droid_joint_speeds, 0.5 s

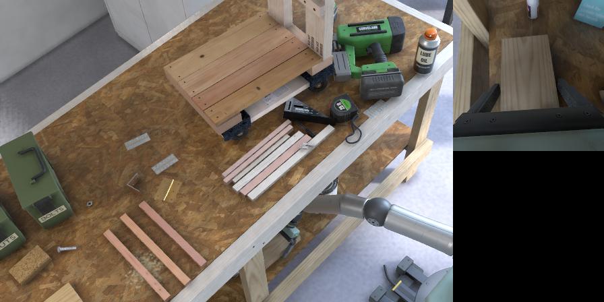R joints -14 85 0 43 49 50 77, 718 311 314, 5 61 -79, 100 -8 0, 106. Torso joints 137. Base. Camera -33 961 2347, 49 -33 -80, -68 -72 -12

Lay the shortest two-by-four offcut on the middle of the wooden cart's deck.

[0.00, -0.07, 0.00, 0.08, 0.00, 0.00, 0.00, 0.29, 0.000, 0.000, 0.000, 0.000]
